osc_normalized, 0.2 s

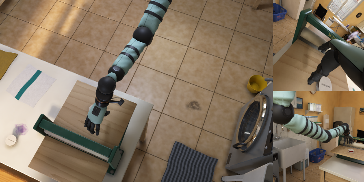R 762 142 56, 0 0 -100, 99 17 0, 96, tips 15 -12 123, 26 105 124, 5 106 125, -16 106 122, -40 102 103. Base. Camera 916 478 1241, -30 -24 -92, -63 78 0

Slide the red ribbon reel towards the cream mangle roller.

[-0.017, -0.038, 0.013, 0.000, 0.000, -0.014, -1.00, 0.000, 0.000, 0.000, 0.000, 0.000, 0.000, 0.000, 0.000, 0.000, 0.000, 0.000, 0.000, 0.000, 0.000, 0.000, 0.000, 0.000, 0.000]
